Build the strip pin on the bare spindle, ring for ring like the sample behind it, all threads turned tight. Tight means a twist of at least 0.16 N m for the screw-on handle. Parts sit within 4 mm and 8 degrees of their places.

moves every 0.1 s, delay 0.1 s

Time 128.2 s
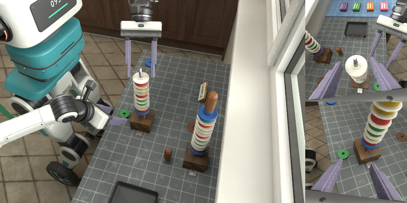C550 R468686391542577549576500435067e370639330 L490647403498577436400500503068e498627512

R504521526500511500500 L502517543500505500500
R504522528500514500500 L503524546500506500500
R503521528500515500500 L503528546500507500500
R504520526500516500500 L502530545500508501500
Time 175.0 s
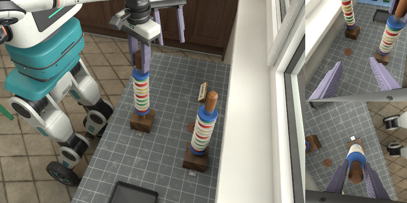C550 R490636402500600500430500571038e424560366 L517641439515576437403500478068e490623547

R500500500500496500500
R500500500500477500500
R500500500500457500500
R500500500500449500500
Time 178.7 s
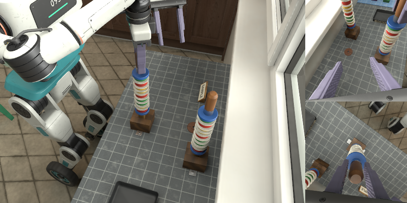C550 R490637402500600500480500598038e434588356 L517641439515576437403500478068e490622547

hold
hold
hold
R500500500500504500500
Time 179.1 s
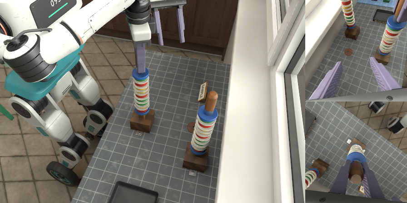C550 R490637402500600500481500598027e434588356 L517641439515576437403500478068e490622547

R500500500500522500500
R500500500500540500500e497492500
R500500500500548500500
R500500500500550500500
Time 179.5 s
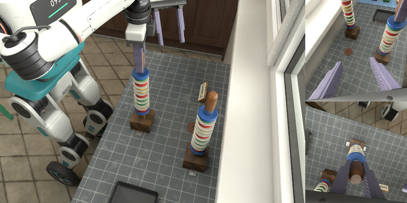C550 R490637402500600500522500598027e433586356 L517641439515576437403500478068e490622547

R500500500500550500500
R500500500500550500500
R500500500500551500500
R500500500500551500500
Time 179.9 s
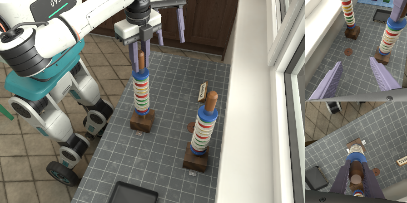C550 R490637402500600500584500554027e432584356 L517641439515576437403500478068e490622547

R500500501500550500500
R500500501500550500500e497491501
R500500500500550500500
R500500500500550500500
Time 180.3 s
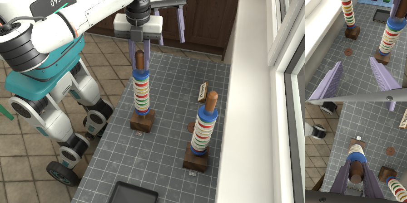C550 R490637402500600500598500480027e432581356 L517641439515576437403500478068e490622547

R500500500500550500500
R500500500500550500500
R500500500500550500500
R500500500500551500500e496489503
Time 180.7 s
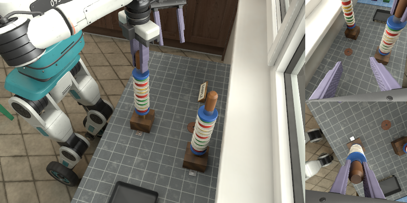C550 R490637402500600500556500417027e431578357 L517641439515576437403500478068e490622547

R500500500500551500500
R500500500500550500500
R500500500500550500500
R500500500500550500500
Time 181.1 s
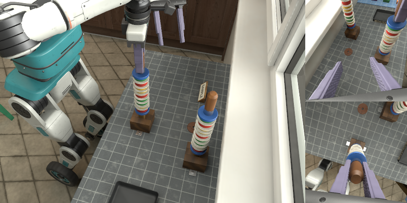C550 R490637402500600500482500402027e429574358 L517641439515576437403500478068e490622547

R500500500500550500500
R500500500500550500500
R500500500500550500500e496488506
R500500500500550500500
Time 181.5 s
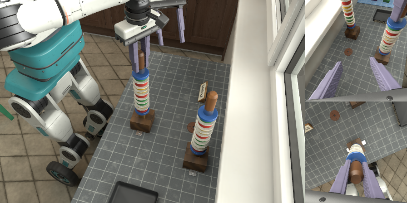C550 R490637402500600500418500442027e428570359 L517641439515576437403500478068e490622547

R500500500500550500500
R500500500500550500500
R500500500500546500500
R500500500500540500500
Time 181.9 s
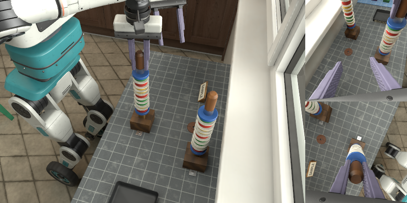C550 R490637402500600500401500514027e426565362 L517641439515576437403500478068e490622547

R500500500500534500500
R500500500500529500500
R500500500500523500500
R500500500500518500500
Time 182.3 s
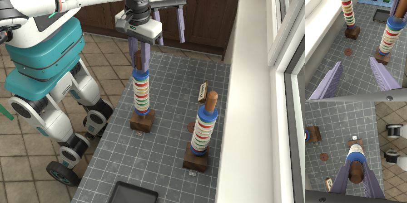C550 R490637402500600500419500559028e425562364 L517641439515576437403500478068e490622547

R500500500500511500500
hold
hold
R500500500500500500536
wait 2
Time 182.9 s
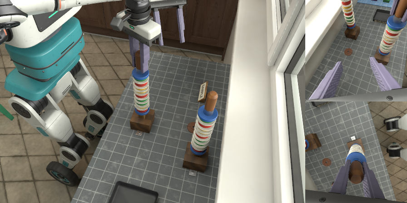C550 R490637402500600500427500568027e425561365 L517641439515576437403500478068e490622547

hold
hold
hold
R500498500
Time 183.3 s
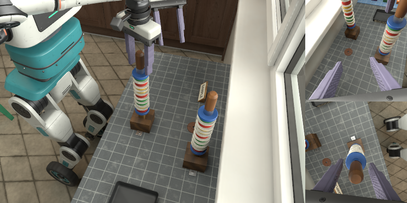C550 R490637402500600500427500569063e425561365 L517641439515576437403500478068e490622547

R498490498
R495480495
R491472492
R486469489
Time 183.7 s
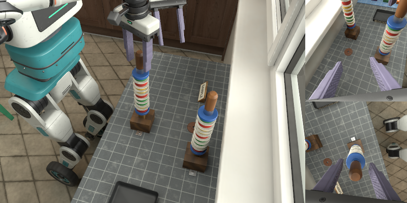C550 R488631401500600500427500569063e423560365 L517641439515576437403500478068e490622547

R477472485
R469477481e469487483
R464482480
R461487480
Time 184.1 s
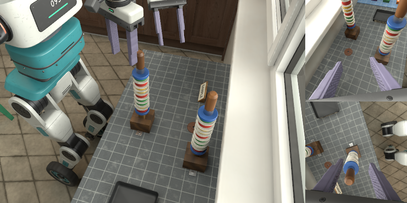C550 R477619394501600500427500569063e412554359 L517641439515576437403500478068e490622547

R462491480
R464493481
R471495485
R479497490
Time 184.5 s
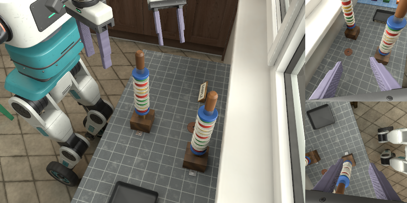C550 R460615385501600500427501569063e396553350 L517641439515576437403500478068e490622547

R489498495
hold
hold
hold
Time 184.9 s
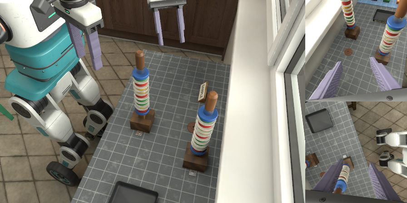C550 R456614384500600500427500569063e391554347 L517641439515576437403500478068e490622547

R505500502500496500491
R510500505500491500500
R515500508500487500500
R518499510500484500500
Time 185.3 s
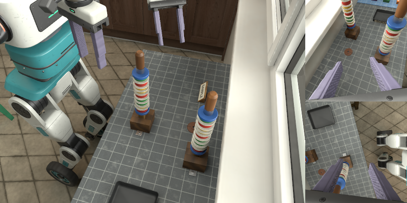C550 R459614385500600500421500562060e393554348 L517641439515576437403500478068e490622547

R519500511500483500500
R519500511500483500500
R519500511500482500500
R519501511500482499500
